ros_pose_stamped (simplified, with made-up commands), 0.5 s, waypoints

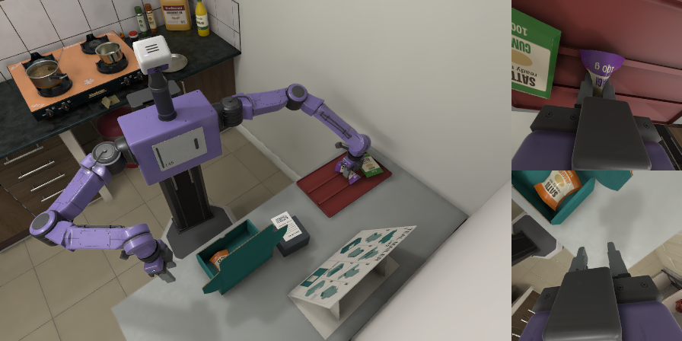R 509 -214 205, 20 17 -96, 92 -38 13, 40. L 399 679 20, 0 -1 -100, 9 -100 1, 18. Base. Camera 979 -161 1215, -54 31 -78, 50 86 -1
right_pose: {position: {x: 0.5089, y: -0.2141, z: 0.2045}, orientation: {x: -0.819, y: -0.558, z: -0.134, w: 0.013}}
right_gripper: {position: 0.0397}
left_pose: {position: {x: 0.3995, y: 0.6786, z: 0.0200}, orientation: {x: 0.999, y: 0.043, z: 0.001, w: 0.003}}
left_gripper: {position: 0.0181}
base: {forward: 0.0000, left: 0.0000, turn_left: 0.000}

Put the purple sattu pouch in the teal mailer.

right_pose: {position: {x: 0.5089, y: -0.2143, z: 0.2045}, orientation: {x: -0.819, y: -0.558, z: -0.134, w: 0.014}}
left_pose: {position: {x: 0.4035, y: 0.6511, z: 0.1217}, orientation: {x: 0.999, y: 0.045, z: -0.001, w: 0.002}}
left_gripper: {position: 0.0166}
base: {forward: 0.0002, left: 0.0000, turn_left: 0.000}
